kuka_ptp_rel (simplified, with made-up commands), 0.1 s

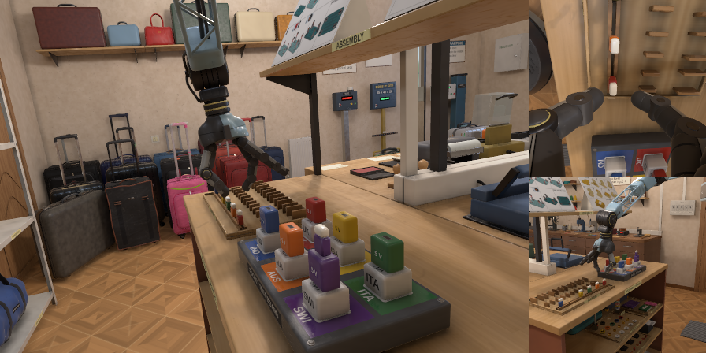R joints 53 89 56 108 72 -56 -99, 657 -90 115, 10 -5 -99, 94 -33 11, 32, tips 0 -29 175, 30 125 157, 0 27 178, -30 123 159. Torso joints 880. Camera 247 -771 304, 58 78 -21, 79 -61 -9

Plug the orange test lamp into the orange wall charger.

PTP_REL {A1 -1.75, A2 0.73, A3 -0.07, A4 -1.10, A5 -0.18, A6 -0.06, A7 0.93}
SET_torso({t1 -0.9})
